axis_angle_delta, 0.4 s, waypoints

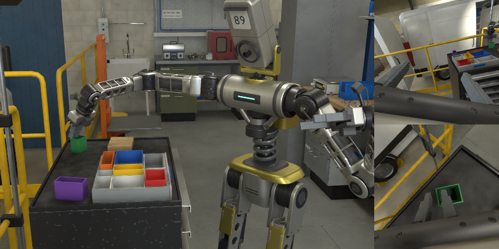R 467 -604 82, 13 -48 -87, -96 -27 0, 20. L 300 361 286, 75 -66 -7, -63 -66 -41, 110. Base. Camera 1313 911 586, -68 -68 -27, -71 70 0

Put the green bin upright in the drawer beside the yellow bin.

right position: 0.0 0.0 -1.9; rotation: -0.03 -0.45 0.89 0.1
base: 0.0 0.0 0.0
